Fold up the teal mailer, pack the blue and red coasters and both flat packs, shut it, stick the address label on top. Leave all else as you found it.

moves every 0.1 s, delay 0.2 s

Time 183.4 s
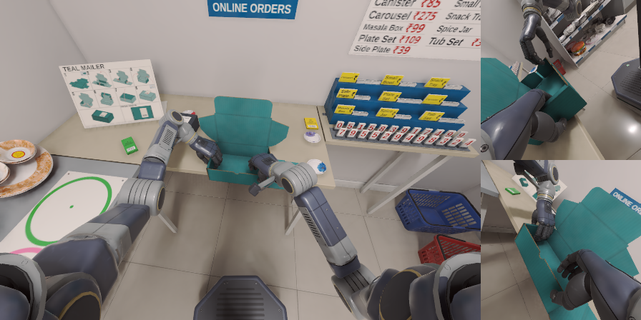C550 R514627342490597522458476587033t515524625i521575625m504570626r488570622l472573609e571626256 L467646365508600500404508527007t517454620i520431625m504432625r487434622l473434609e437598301 E500550

R519497509500485500500t500505500m500494500r500494500l500495500 L508479497500492505500t499519503i501494500m500497500
R520499509500485501500t500505500m500494500r500494500l500495500 L509474498501491505500t499514502i501500500m500500501
R520500509500485501500t500505499m500494499r500494500l500495500 L508471499501491503500t499510501i501500500m500499500r500496500l499496500
R520499510500485500500t500506499m500494499r500494500l500495500 L509464500503490499500t500514501i500493500m500491500r500490500l499489500
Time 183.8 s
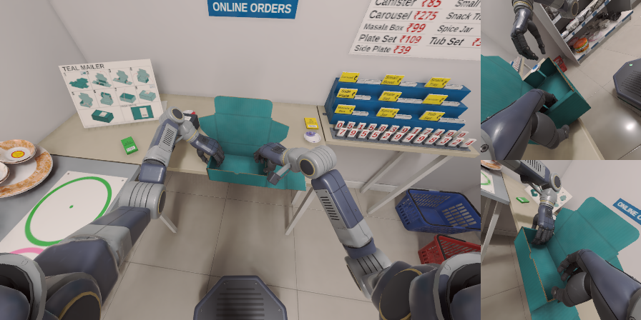C550 R519622345487597520445476580024t515530625i521575625m504563626r488563622l472567609e580621263 L468642365505600500403505522029t516468623i520423625m504426625r487428622l473426609e437600299 E500550

R519499510500485500500m500495500r500494500l500495500 L513461502507490496500i500494500
R519499509500484500500m500496500r500495499l500495500 L527476504508489499500
R519499509500484500500t499503500m500496500l501495500 L540497505508488503500i500499500
R519499509500485500500m500497500l501495500 L537521502506491502500
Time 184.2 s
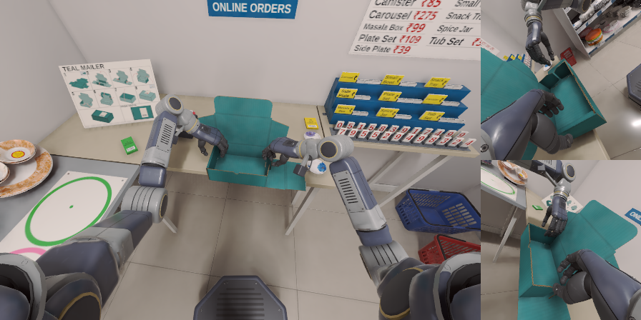C550 R529622350482597515426476563013t516537624i521575625m504555625r488554622l472560609e587616266 L473626366504600507400503505053t515487625i521418625m504419625r487419622l472416609e438603297 E500550

R518501509501486500500t500503500r500499500 L526537499505495499500
R513506507501489500500t500503500l500498500 L513544498
R507512504500492500500t500503500 L503542498502499499500
R502519502500496500500t500502499i500498500m500499499r500506500l500506500e499500501 L499532499
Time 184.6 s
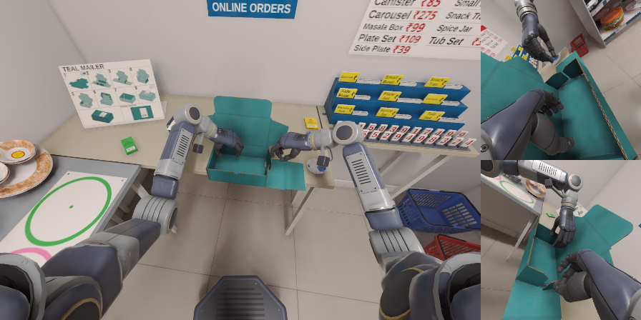C550 R537622355478597511413476544008t515540624i521575625m504551625r488551621l473554609e591609273 L488633367500599516400502492057t515489625i521417625m504417625r487417622l472414609e444609292 E500550

R499525500t501512495i500491499m500496498l500505500e497505496 L499522499
R498527499t500501500i500495500m500499500r500499500l500498500 L500515498
R498525499i500496500m500500501 L499516497
R498516500t499497502i500497500 L498517499
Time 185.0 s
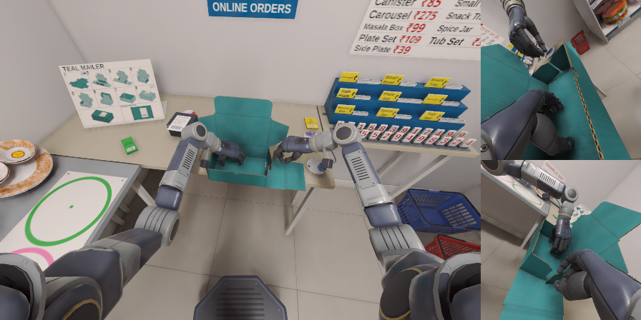C550 R540628356477597510410475537004t515542624i521574625m504550625r488554621l473556609e591610273 L489647368501598518400503491057t515489625i521417625m504417625r487417622l472414609e445613287 E500550

Ri500496500l500499500
R499501502i500496500 Lt502497500
Ri500496500m500500499
Ri500496500
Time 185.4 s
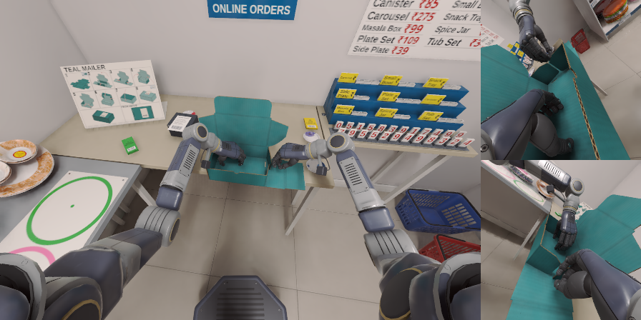C550 R539637357477597510411475537000t516544624i521566625m504550626r488551621l472553609e589612273 L489647369500598519400502490059t514491624i521418625m504417625r487417622l472414609e445613289 E500550

Ri500496500 Lt502496501
R499500502i500496500 Li499499501
R499500503i501496500
R499500503i501496500 Lt503495501
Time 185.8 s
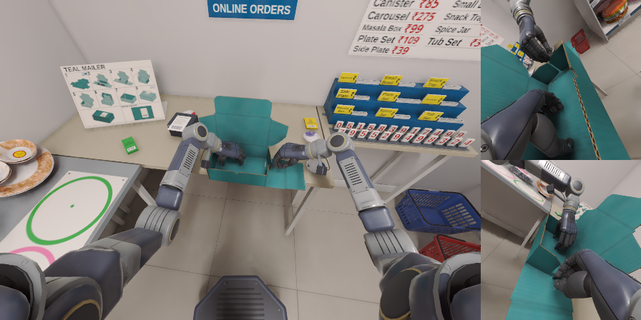C550 R539637357477597510411475537000t516544624i521561625m504550625r488551621l472553609e589612273 L489647369500598519400502490059t514491624i521417625m504417625r487417622l472414609e445613289 E500550

Ri500496500 L498517499
Ri500495500
Ri500495500
R494500502i500498500 Lt503494500
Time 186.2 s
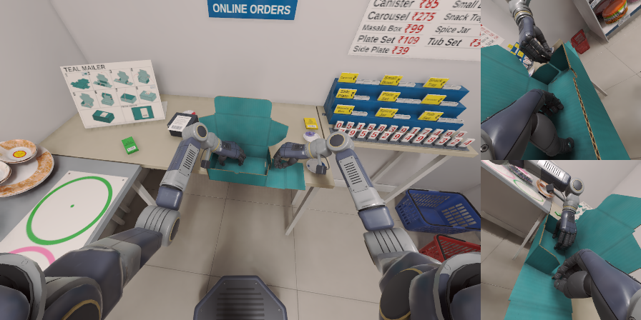C550 R539637358477597510411475537000t516544624i521557625m504550625r488551621l472553609e589612274 L489647369500598519400502491059t514491624i521417626m504417625r487417622l472414609e445613289 E500550

R483500504t500504499i499498499m500499500
R475501505
R473502505
R474502504t500504499i500498499 Lt504493500
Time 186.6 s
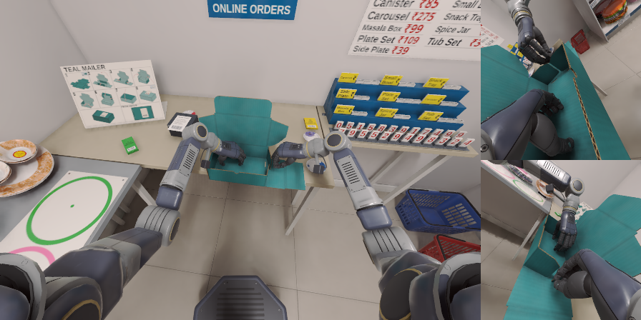C550 R536637358477597510411475537000t515543625i521554626m504550625r488551621l472553609e588612275 L489647369500598519400502491059t514491624i521417626m504417625r487417622l472414609e445613289 E500550

R474502504 Lt504493501
R486501503t500502499i500499500m500501500r500501501l500502500
R511499498t500492500i500507500m500510501r499508501l498510501e507499495
R530498492500501501500t500480501i500513501m500516501r499518501l499517501
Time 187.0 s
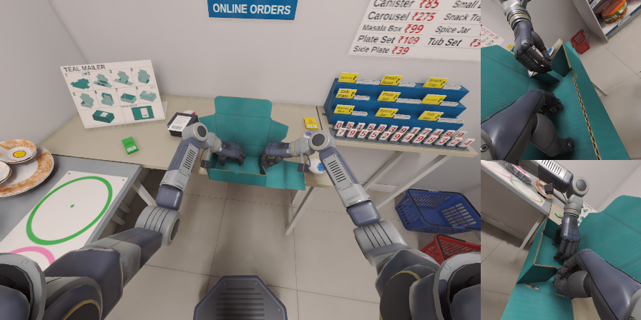C550 R526637360477597510411475537000t515544624i521554625m504550625r488551621l472553609e584612278 L489647369501598519400502491058t514490624i521417626m504417625r487417622l472414609e445613289 E500550

R534497487501503502500t500476500i500515500m500518500r500521500l499519500
R529497482502507504500i500514500m500512499r501514499l501514499 Lt502495500i500499500
R522496475503511506500m500510499r501508499l502508499 Lt501493500i500501500m500501500
R518496471504513507500 Lt500489499i500504500m500502500
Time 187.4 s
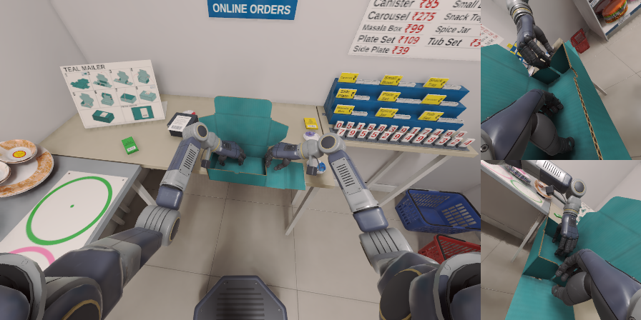C550 R534636356476596511412474539024t515527625i521566626m504565626r487568622l471569610e587614272 L489647369500598519400502490059t515490625i520417626m504417625r487417622l472414609e445613289 E500550

R516495470505514508500 Lt500488499m500503500
R513500470505514508500 Lt501489499m500502500
R509509471505514508500 Lt501491500
R504517473506513507500 Lt501494500i501503500m500499500
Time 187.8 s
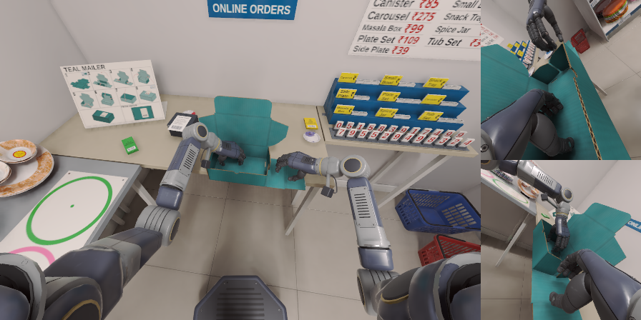C550 R543634344469592523424461553041t515519624i521575626m504575625r488575621l473577609e579625251 L489647369500598519400502490058t515490624i520417625m504419625r487417622l472414609e445613289 E500550

R499520477506511506500 Lt501495500i501502500
R496523480506510505500 Lt501496500m500498500
R495527477506510506500 Li501501500
R495531473506511507500e435477497 Lt501497501
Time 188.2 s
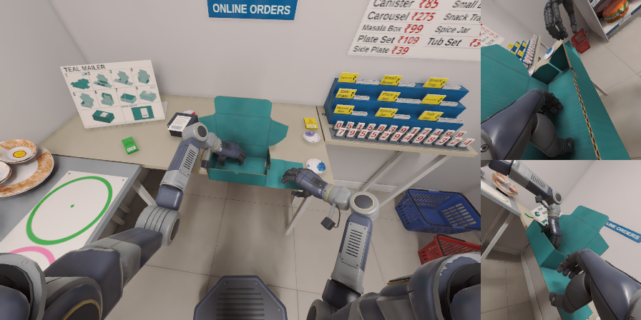C550 R545639333465585539442447562042t515519624i521575626m504575625r488575621l473577609e544630236 L489647369500598519401502490058t514491624i520417625m504419625r487417622l472414609e445613289 E500550

R496525479505509505500
R497513490
hold
hold
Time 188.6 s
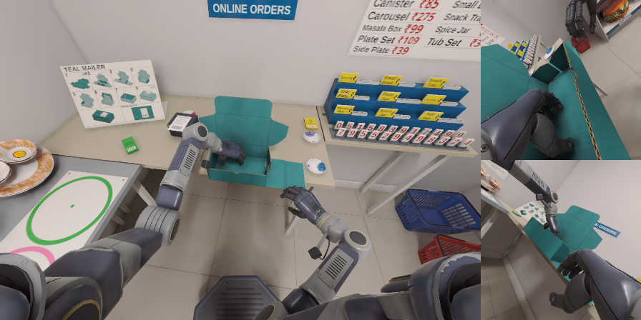C550 R544650323465577553457436564042t515519624i521575626m504575625r488575621l473577609e516622235 L490647369500598519401502490059t515491624i520416625m504418625r487417622l472414609e445613289 E500550

Lt500496500
hold
Lt500495500i501501500
R500502502
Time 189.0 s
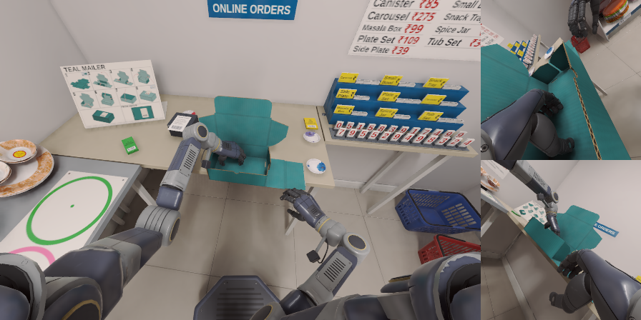C550 R543651322465577553457436564042t515519624i521575626m504575625r488575621l473577609e515621235 L489647369500598519401502490059t515491624i520417625m504418625r487417622l472414609e445613289 E500550

Lt500496500
Lt500497501
hold
hold
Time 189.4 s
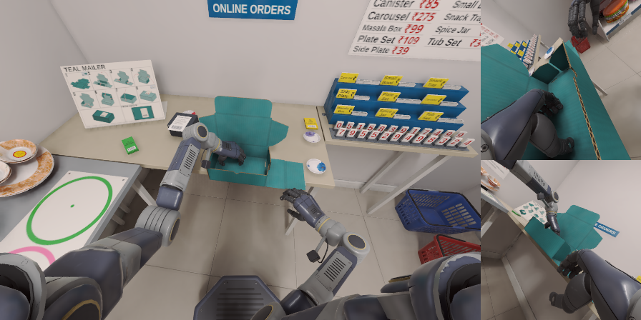C550 R543651322465577553457436564042t515519624i521575626m504575625r488575621l473577609e516621235 L489647369500598519401502490059t515491624i520416625m504418625r487417622l472414609e445613289 E500550

R499519503501503501500 L498517499495501499500
R498537505503505502500 L498517499492501498500
R498541507504504502500 L498517499492501498500
R500536510503504502500e507504507 L498517499492501498500t501496500
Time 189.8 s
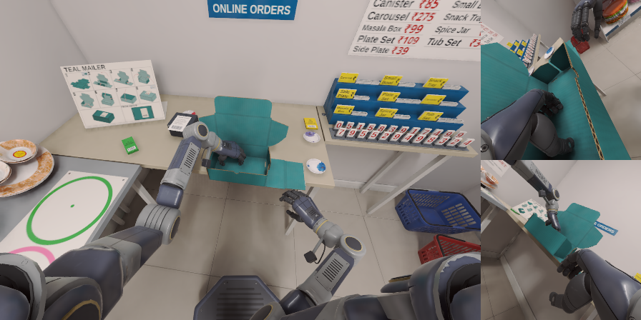C550 R543654322466577554459436565042t515519624i521575626m504575625r488575621l473577609e515621235 L489647370500598517401501490059t515491624i520417625m504418625r487417622l472414609e445613290 E500550

R501521517502503501500 L498516499491501498500
R503507524 L498516499492501498500
R504501527 L498516498495501498500
R504500525e528511495 Lt500497501
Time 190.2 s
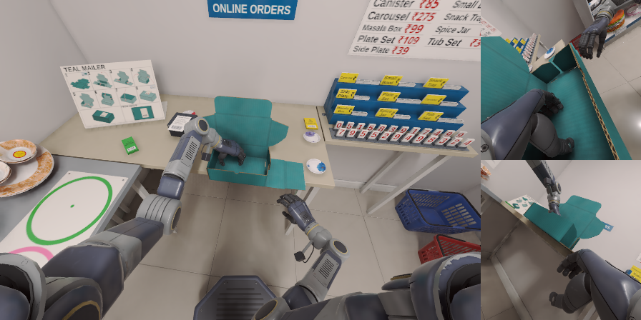C550 R543669328467573560465431563042t515519624i521575626m504575625r488575621l473577609e518623237 L489647370500600505401501490059t515491624i521417625m504418625r487417622l472414609e446608294 E500550

R502499515
R500499505
R499499502500500500500
R499500501r499500500 Lt500495500
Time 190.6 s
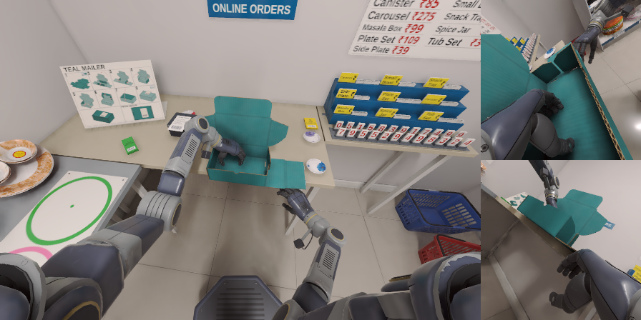C550 R544669337467573560464432564042t515519624i521575626m504575625r488575621l473577609e528627236 L489647370500600503401501490059t515492624i521417625m504418625r487417622l472414609e446607296 E500550

hold
L498516496498501498500
L498516497495501498500
L498516498492500498500t500497501
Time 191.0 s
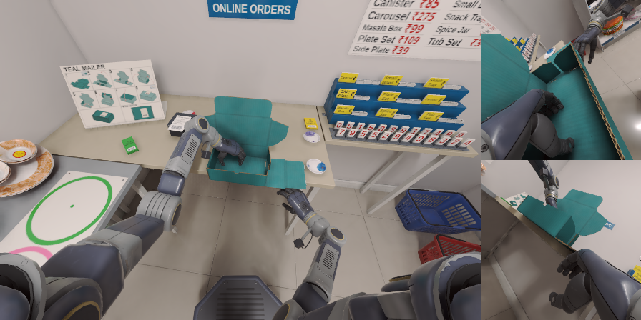C550 R544669337467573560464431564042t515518624i521575626m504575625r487575621l473577609e528627236 L489647370501600503401501490059t515491624i521417625m504418625r487417622l472414609e446606296 E500550

Rr501500500 L498516498491500497500
L498516497492500498500
hold
Lt500496500
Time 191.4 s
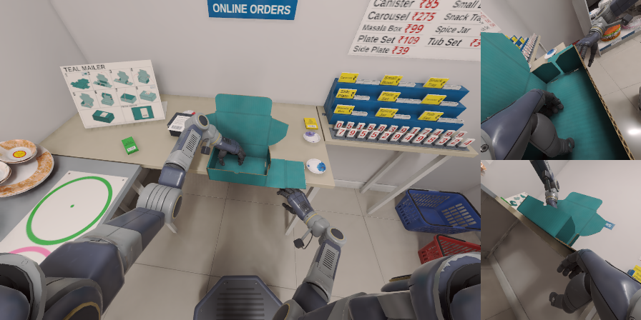C550 R544669337467573560464431564042t515518624i521575626m504575625r487575621l473577609e528627236 L489647370502600495401501490059t515491624i521418625m504418624r487417622l473414609e447602300 E500550

L497516496497501498500t501495500
Li500501500
hold
R501497501t500496500i500504499m500504500r500505500l500505500 L498516496t500496501i499500500
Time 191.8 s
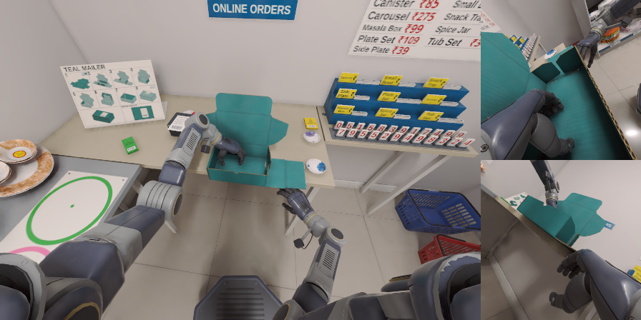C550 R544669337467573560464431564042t515518624i521575626m504575625r488575621l473577609e528627236 L489647370502600493400501490059t515491624i521418625m504418624r487417622l473414609e447601301 E500550

R502488500 Li500499500
R503480500501500500500t500495500i500505500m500505500r499506500l500505500 Lt500497501
R503477500501499501500t500494500i500506500m500508500r500506500l500504500
R503476500m500508500r500504500l500504500 Lt500496500
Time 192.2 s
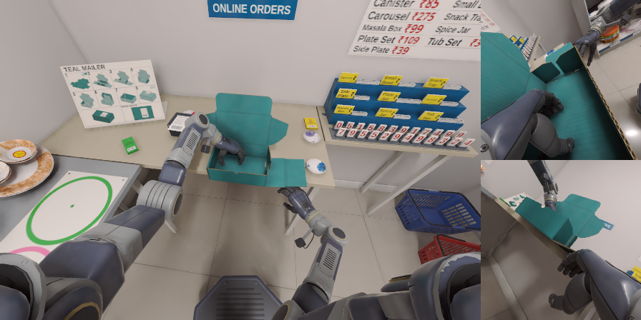C550 R545665337467573560464431563048t515515624i521578625m504578625r488580621l473582609e528627236 L489647370502600493400501490058t515491624i521418625m504418624r487417622l473414609e447601301 E500550

R503476499500499500500i500503500m500507500 Lt500495500i500501500
R502476499500498500500t500496500i500504500m500507500r500503500
R502476499500497500500i500503500l500502500 Lt500495501
R502477499500496500500 Lt500496501
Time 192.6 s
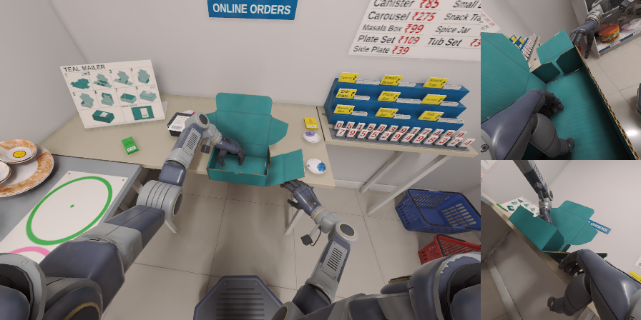C550 R547654336465572560464431562060t515510624i521584625m504586625r488584621l473586609e527626235 L489647370502600493400501490059t515491624i521418625m504418624r487417622l473414609e447601301 E500550

R502477500499496499500l500502500 Li500499500
R501476502497496498500
R500475504495497497500m501500499
R499475505494498496500
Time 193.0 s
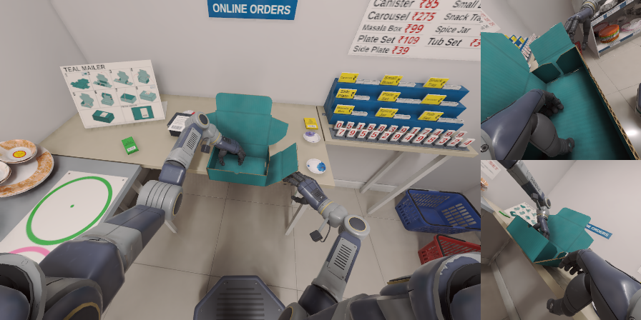C550 R547645335463573558460431561066t515507624i521586625m504589625r488587621l472589609e531628235 L489647370502600493400501490058t515491624i521418625m504418624r487417622l473414609e447601301 E500550

R496476506494497495500m500498500 Lt500495500i500501500
R493478508493496495500t500502500i500499500m500495501r500498500l500498500
R493479511494497495500t500506500i500497500m500499500
R494481514495497494500t501513500i500494500m500498500
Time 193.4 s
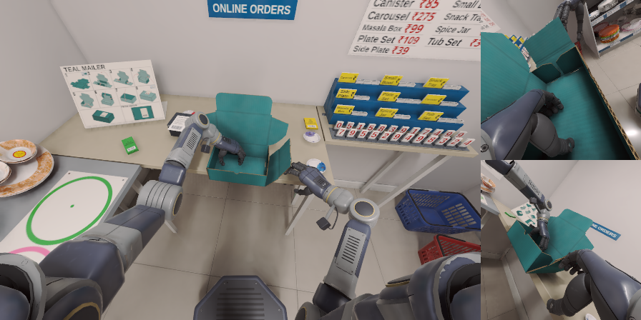C550 R547634337465580549453439564065t515507624i521586625m504589625r488587621l472589609e541630235 L489647370502600493400501490059t515491624i521418625m504418624r487417622l473414609e447601301 E500550

R495483518496498494500t500500501i500501500m500498500e553497515 Lt500496501i500499500
R495485521498497494500t500496500e554492519
R492488520499494494500i501505500
R487490517500490494500i501504500
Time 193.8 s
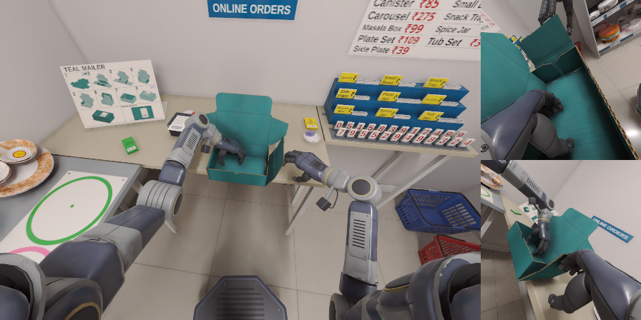C550 R544624343471587540444451567055t515513625i521581625m504585625r488585621l472587609e562630240 L489647370502600493400501490059t515492624i521418625m504418624r487417622l473414609e447601301 E500550

R483491515501486493500 Lt500495500i500501500
R484493512501486494500 Lt500494500
R491497507501492497500i500502500 Lm500500501
Lt500495500
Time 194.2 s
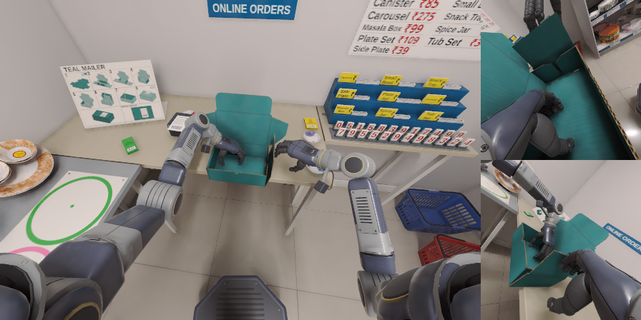C550 R540620350474589536431456558060t515509624i521585625m504584625r488585621l472587609e581623253 L489647370502600493400501490059t515492624i521418625m504418624r487417622l473414609e447601301 E500550

hold
Lt500496501i500499500m500499501
R497501502500499499500
R489501507502493498500i499501500
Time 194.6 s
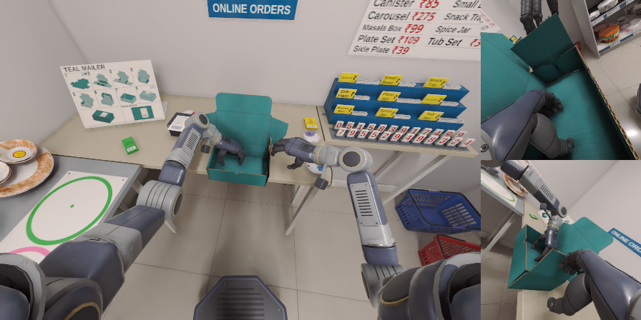C550 R537619351474590535426458552060t515509624i521585625m504584625r488585621l472587609e584621257 L489647370502600493400502490059t515492623i521418625m504418624r487417622l473414609e447601301 E500550

R482502512503488498500
R480503513502487498500 Lt500495500
R480505512501489497500i500501500 Li500501500m500500501
R481509511499491496500 Lt500494500
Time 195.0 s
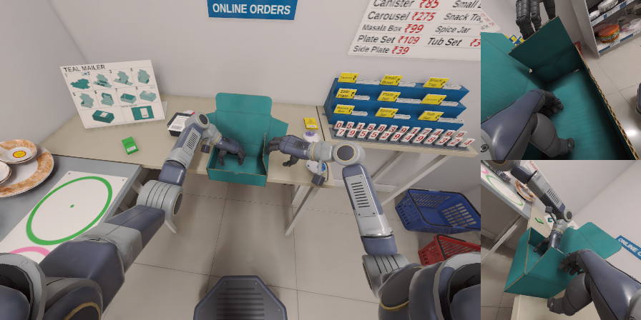C550 R532620354471590534419458541060t515509624i520584625m504584625r488585621l472587609e586619261 L489647370502600493400501490059t515492624i521418625m504418624r487417622l473414609e447601301 E500550

R482513509498493495500i501504500 Lt500495500
R485517508497495493500 Lt500495501m500499501
R488520506496496492500t500505500i501496500m500495500r500495500l500495500 Lt500496501i500499500
R491521503496498490500i500495500e502491514
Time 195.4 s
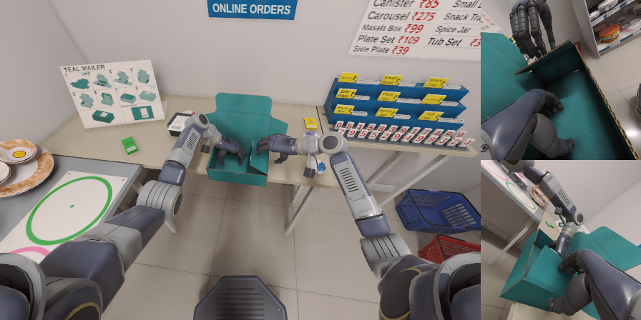C550 R525624358473592529412465531059t515509624i521583625m504584625r488585621l472587609e587614271 L489647370502600493400502490059t515492624i521418625m504418624r487417622l473414609e447601301 E500550

R495522502496499488500t500505500i500495500m500495500r500495500l500496500
R500521501494500487500t500504500i500495500m500495500r500495500l500496500
R503518500494501488500t500504500i500495500m500495500r500495500l500495500 Lt500495500i500501500
R503510500496500493500t500504500i500501500m500501500r500495500
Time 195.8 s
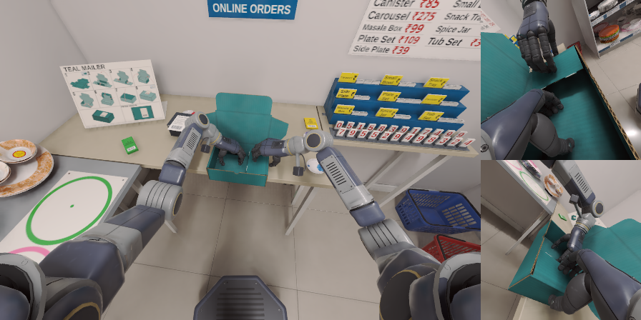C550 R522633359488597522406481530050t515514624i521580625m504579625r488580621l472582609e588610277 L490647370502600493400501490059t515492624i521418625m504418624r487417622l473414609e447601301 E500550

R501504500499500497500t500504500i500502500m500502500r500495500l500496500
R500501501500500499500t500504500r500495500l500495500
R500501501t500504500r500501500 Lt500496501i500499500
Rt500504500r500501500l500495500
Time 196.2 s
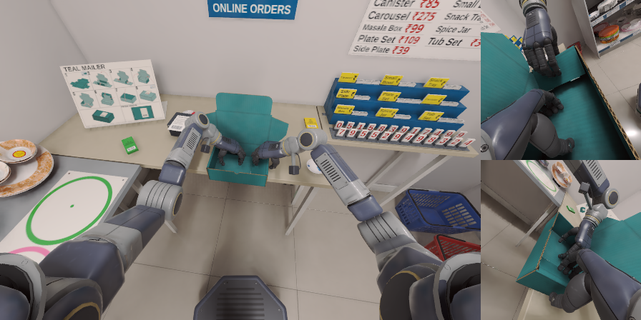C550 R524637359497598518405491531045t515519624i521579625m504579625r488574622l472576609e588608281 L490647370502600493400501490058t515492624i521418625m504418624r487417622l473414609e447601301 E500550

Rt500504500l500495500
Rt500504500l500495500
R505505501496499497500t499504500l500495500
R511510502491496492500t500502499i500498500l500508500 Lt500495500i500501500
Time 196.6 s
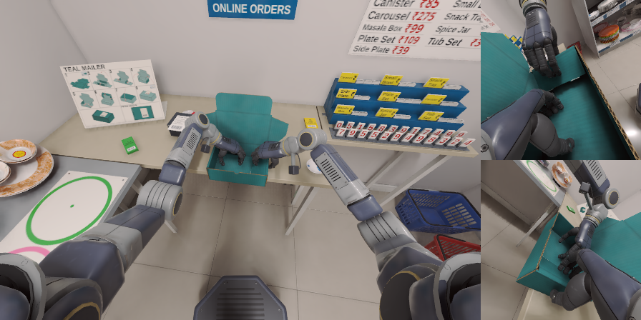C550 R523637359497598518405491530041t516524624i521580625m504580625r488575622l472569609e587608281 L489647370502600493400501490059t515491624i521418625m504418624r487417622l473414609e447601301 E500550

R511511503490495493500t500505499i500496500m500498500
R507510503492495497500t500505499i500495500m500497500l500506500
R504507503494495500500t500504499r500499500
R501506503496496502500t500504499i500496500m500497500 Lt500496501i500499500
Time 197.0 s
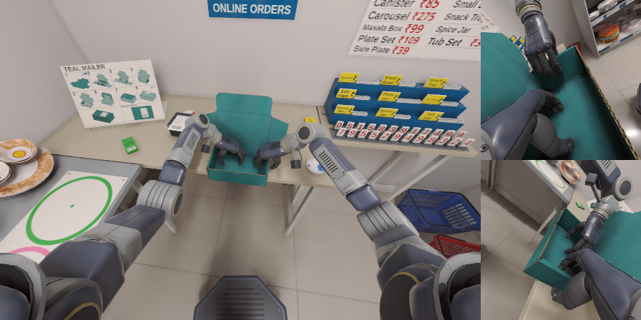C550 R527640359504600507403502525035t515528624i521577625m504579625r487577622l472575609e588604286 L490647370502600493400501490058t515491624i521418625m504418624r487417622l473414609e448601301 E500550

R501506503497497502500t500504499i500495499m500497500
R501506503497497502500t500505499i500495499 Lt500497501
R502505502498498502500t501505499i500495499m500497499r500498500
R503504501499499501500t501505499i500494500m500496500 Lt500496500
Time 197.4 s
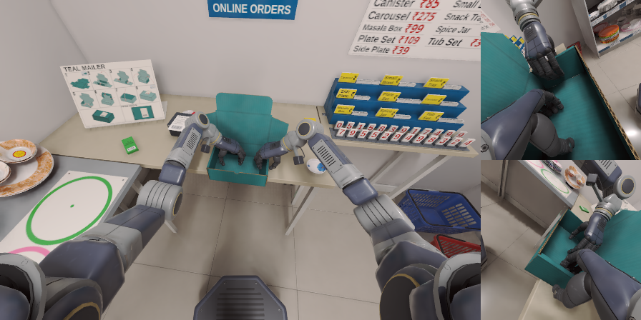C550 R527641360501600502402501519028t515533623i521576625m504577625r487577622l472576609e586602289 L490647370502600493400501490058t515491624i521418625m504418624r487417622l473414609e448601301 E500550

R504503501500500501500t500505499i500493500m500496500r500498500 Lt500495500i500501500
R504503501500500501500t500505498i500493499
R505504500500500501500t500505499i499491499m500495499r500498500 Lt500496501
Rt501506498i499491498r500497499
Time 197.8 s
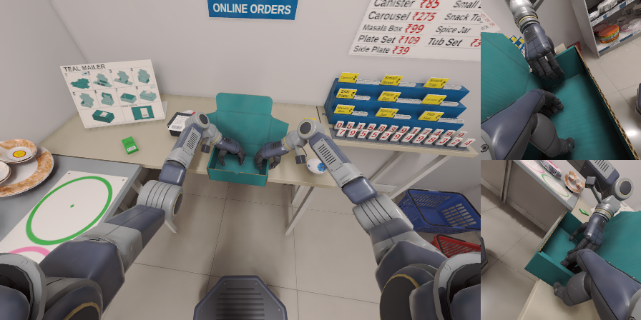C550 R527642360498600501401498517022t516538622i521575625m504576625r487576622l472576609e585602290 L490647370502600493400501491059t515491624i521418625m504418624r487417622l473414609e448601301 E500550

R504503501500501500500t501506498i500490498m500494498 Li500499501
R504503501500501501500t501507497i500490498
Rt501508497i500489498m500494499
Rt501509497 Lt500495500i500502499
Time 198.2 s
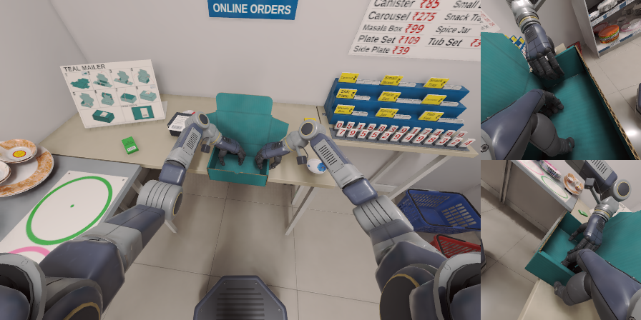C550 R528642360495600501402495517020t516539622i521574625m504575625r487575621l472576609e586602289 L490647370502600493400501490058t515491624i521417626m504418624r487417622l473414609e448601301 E500550

R505503501500500500500i499488498m500493499r500497500 Lt500492500i500503499m500501501
Rt501510496
R505503500500501500500t501511495i499487497l500499500 Lt500494500
R505503500500501501500t501512495i500486497m500492498r500496499 Lt500495500i500499500
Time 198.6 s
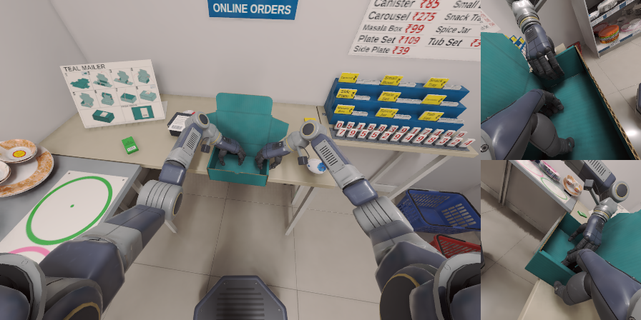C550 R528642360494600501402494516020t516540621i521574625m504575625r487575622l472576609e586603289 L490647370502600493400501491057t515491624i521420625m504417624r487417622l473414609e448601301 E500550

Rt502512495i500485497 Lt500496500
Rt502513494r501495499 Lm500500501
Rt502514494i499484497m500491498l500499500 Lt500497501i500499501
Rt502515493
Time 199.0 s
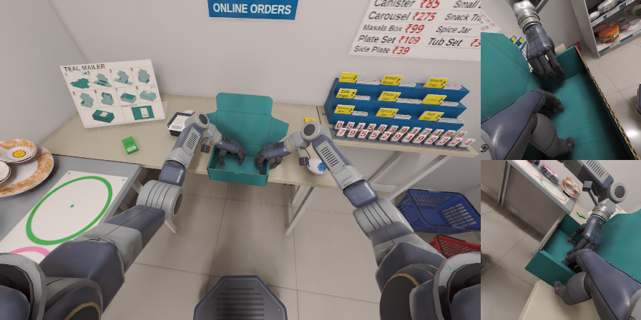C550 R528642360492600501402492516019t516541621i521574625m504575625r487575621l472575609e586603288 L490647370503600493400502491058t515491624i521419625m504417625r487417622l473414609e448601301 E500550

Rt502516493i500483496m501490497 Li500499500
Rt502517492i500482496l500499500
hold
R505503501500501500500m500490497l500499500
Rr500495499l500499500
R505503500500500500500
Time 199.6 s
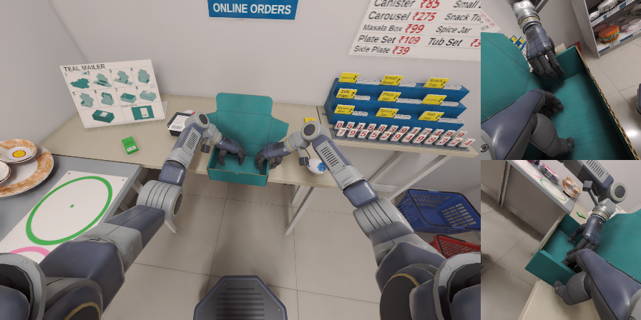C550 R528642360492600501402492516018t516541621i521574625m504575625r488575621l473574609e586603288 L490647370502600493400502490058t515491624i521418625m504418625r487417622l473414609e448601301 E500550

hold
hold
R505502501500501500500
hold
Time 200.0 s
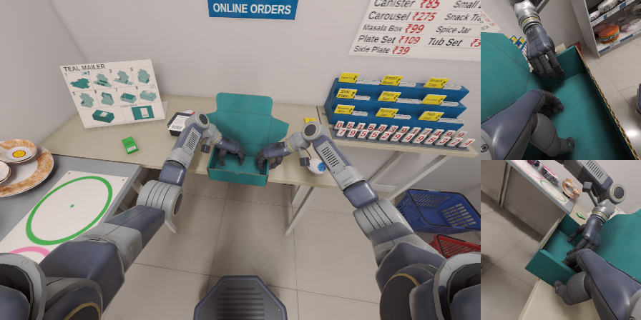C550 R528642360491600502402491516018t516541621i521574625m504575625r487575621l473573609e586604288 L490647370502600493400502490058t515491624i521418625m504418625r487417622l473414609e448601301 E500550

R506502500500501500500
R506502500500501501500
hold
hold
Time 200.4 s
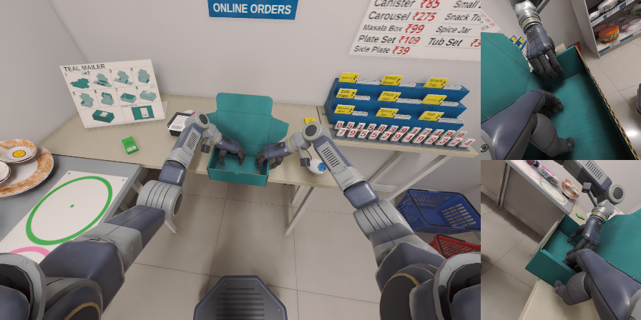C550 R528642360490599502402490516018t516542621i521574625m504575625r487575621l473573609e586604287 L490647370502600493400502490058t515491624i521418625m504417625r487417622l473414609e448601301 E500550

R505500501
R504499501t502515493i499482495m500490497r500495499l500498500
R504497501t503516493i499481495m500488497
R504496501r500495499
